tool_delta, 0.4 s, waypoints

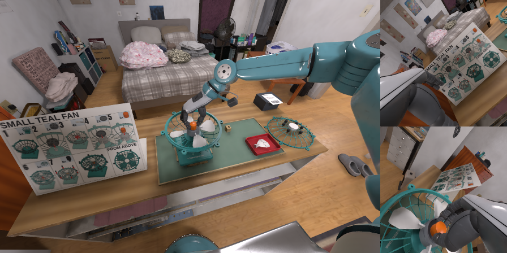R 13 360 364, 1 100 0, -100 1 -9, 19, tips 14 30 124, 24 64 125, 7 64 125. L -467 232 25, 0 100 0, 25 0 -97, 96, tips 15 12 123, 21 -106 124, 4 -106 125. Base. Head -14 46. Camera 549, 0 72 70, 100 0 0

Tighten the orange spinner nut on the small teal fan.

R501500499500500556486t505533486i496481493m499483492 L500500500 B500499500
